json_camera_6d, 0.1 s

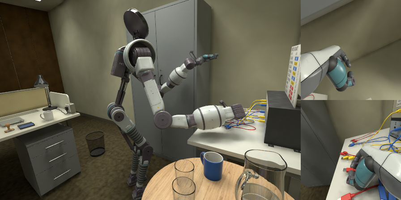R 507 154 1127, -41 56 72, 77 -21 60, 1, tips 25 42 133, 27 72 135, 9 56 79. L 590 -395 1292, 78 -8 -63, -60 24 -77, 7, tips 24 -39 133, 26 -78 135, 9 -54 93. Base. Camera 1251, -7 -97 -24
{"right": {"position": [0.507, 0.154, 1.127], "rotation": [-0.484, -0.804, 0.345, 0.773, -0.209, 0.598], "gripper": 0.001, "thumb": [0.025, 0.042, 0.133], "index": [0.027, 0.072, 0.135], "middle": [0.009, 0.056, 0.079]}, "left": {"position": [0.590, -0.395, 1.292], "rotation": [-0.210, -0.968, -0.137, -0.596, 0.237, -0.767], "gripper": 0.007, "thumb": [0.024, -0.039, 0.133], "index": [0.026, -0.078, 0.135], "middle": [0.009, -0.054, 0.093]}, "base": [0.000, 0.000, 0.000]}

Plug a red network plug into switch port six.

{"right": {"position": [0.516, 0.131, 1.113], "rotation": [-0.407, -0.818, 0.406, 0.856, -0.186, 0.482], "gripper": 0.001, "thumb": [0.027, 0.061, 0.123], "index": [0.031, 0.054, 0.125], "middle": [0.009, 0.056, 0.079]}, "left": {"position": [0.590, -0.395, 1.292], "rotation": [-0.210, -0.968, -0.137, -0.596, 0.238, -0.767], "gripper": 0.006, "thumb": [0.024, -0.040, 0.133], "index": [0.026, -0.078, 0.135], "middle": [0.009, -0.054, 0.092]}, "base": [0.000, 0.000, 0.000]}
